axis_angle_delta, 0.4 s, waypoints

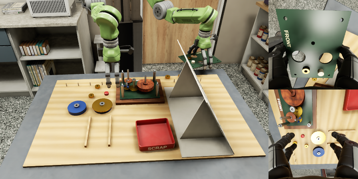R 614 -103 160, 1 0 -100, 100 -9 1, 103, tips 18 -60 147, 18 59 147, -18 59 147, -18 -59 146. L 394 382 66, 0 0 -100, 97 25 0, 126, tips 18 74 145, 18 -76 144, -18 -76 144, -18 73 145. Base. Camera 1405 -113 698, -78 10 -61, 14 99 -2

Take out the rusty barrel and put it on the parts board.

right position: -5.5 14.5 -0.7; rotation: 0.08 1.00 0.00 1.0; gripper: 10.3; thumb: -0.1 0.0 0.0; index: 0.0 0.0 0.0; middle: 0.0 0.0 0.0; ring: 0.0 0.0 0.0
left position: 0.0 0.0 0.2; gripper: 11.8; thumb: 0.0 -5.1 0.4; index: 0.0 6.7 0.1; middle: 0.0 6.9 0.1; ring: 0.0 -6.3 0.2
base: 0.0 0.0 0.0
